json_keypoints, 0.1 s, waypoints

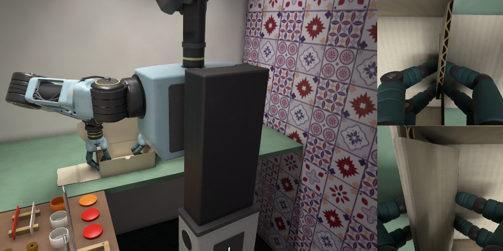R 424 10 6, 0 0 -100, 9 100 0, 29, tips 19 -21 109, 19 24 109, -19 24 109, -19 -22 109. L 446 221 18, 0 0 -100, 9 100 0, 0, tips 18 6 128, 19 -8 127, -19 -4 129, -19 10 131. Base. Camera -605 391 607, 81 -46 -37, -49 -87 1
{"right": {"points": [423.5, 9.9, 126.0, 421.2, -14.6, 6.0, 425.8, 34.6, 6.0], "thumb": [18.6, -21.4, 109.1], "index": [18.6, 24.2, 109.2], "middle": [-18.6, 24.0, 109.3], "ring": [-18.6, -22.0, 108.8]}, "left": {"points": [445.8, 221.7, 137.9, 446.6, 231.4, 17.9, 444.8, 211.5, 17.9], "thumb": [17.6, 5.5, 128.2], "index": [18.6, -8.3, 127.0], "middle": [-18.6, -3.9, 129.2], "ring": [-18.6, 9.6, 130.6]}, "base": [0.0, 0.0, 0.000]}

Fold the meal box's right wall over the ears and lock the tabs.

{"right": {"points": [423.2, 5.2, 125.2, 421.2, -18.1, 5.1, 425.7, 29.4, 5.3], "thumb": [18.6, -20.4, 109.2], "index": [18.6, 24.9, 110.3], "middle": [-18.6, 23.3, 108.9], "ring": [-18.6, -14.2, 108.8]}, "left": {"points": [446.4, 222.3, 135.0, 447.0, 231.6, 14.9, 445.2, 211.7, 15.0], "thumb": [17.8, -2.8, 124.9], "index": [18.6, 7.0, 118.9], "middle": [-18.6, 10.6, 121.8], "ring": [-18.6, -8.9, 121.7]}, "base": [-0.1, -0.1, 0.000]}
